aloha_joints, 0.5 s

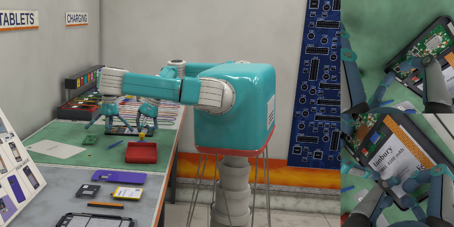R joints 92 21 -78 106 65 -84 -94, 407 48 820, 35 13 -93, -88 -31 -37, 5, tips 0 0 123, 19 0 91, 0 19 91, -19 0 91. L joints 94 38 -85 81 -84 80 -8, 523 111 813, 0 0 -100, 34 -94 0, 14, tips 0 14 111, 96 0 109, 0 -14 111, -96 0 109. Torso joints 320. Base. Camera -283 1464 1303, 35 -90 -25, -93 -38 4
[1.635, 0.656, -1.478, 1.419, -1.459, 1.391, -0.143, 0.11, 0.000, 0.014, 0.111, 0.096, 0.000, 0.109, 0.000, -0.014, 0.111, -0.096, 0.000, 0.109, 1.601, 0.368, -1.355, 1.858, 1.135, -1.461, -1.644, 0.04, 0.000, 0.000, 0.123, 0.019, 0.000, 0.091, 0.000, 0.019, 0.091, -0.019, 0.000, 0.091, 0.320, 0.000, 0.000, 0.000]

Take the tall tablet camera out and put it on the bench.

[1.628, 0.653, -1.481, 1.415, -1.464, 1.385, -0.145, 0.04, 0.000, 0.009, 0.111, 0.095, 0.000, 0.109, 0.000, -0.008, 0.111, -0.095, 0.000, 0.109, 1.586, 0.363, -1.372, 1.845, 1.133, -1.451, -1.651, 0.07, 0.000, -0.002, 0.125, 0.019, 0.000, 0.092, 0.000, 0.020, 0.091, -0.019, 0.000, 0.092, 0.319, 0.000, 0.000, 0.000]
